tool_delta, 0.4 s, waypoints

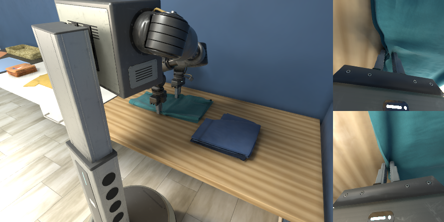R -50 640 1027, 3 100 4, 52 -5 85, 10. L 68 645 1231, -4 100 -7, -53 -8 -85, 21. Base. Camera 1460, -1 53 85, 100 1 0

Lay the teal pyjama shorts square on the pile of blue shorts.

R500500500500500500497 L500502503501500500496 B500500500
